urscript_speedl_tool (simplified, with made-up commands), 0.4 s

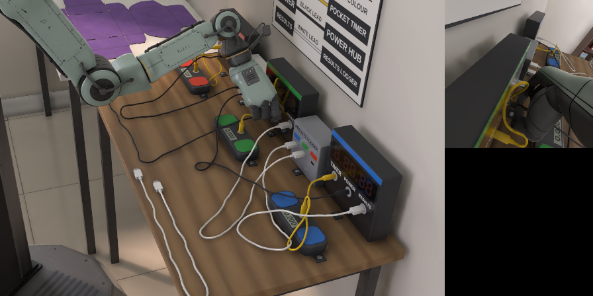R 156 864 1386, 27 93 23, 36 12 -93, 0, tips 22 44 129, 25 66 132, 8 54 75, -14 53 66. Base. Camera 1702, 2 57 82, 100 -4 0

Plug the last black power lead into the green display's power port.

speedl(in_tool([0.004, 0.000, 0.003, 0.00, 0.00, 0.00]), a=5)
rq_move(255)
set_thumb([0.001, 0.018, -0.013])
set_index([0.003, -0.017, -0.015])
set_middle([0.000, 0.000, 0.000])
set_ring([0.000, -0.002, 0.002])
set_base([0.000, 0.000, 0.000])
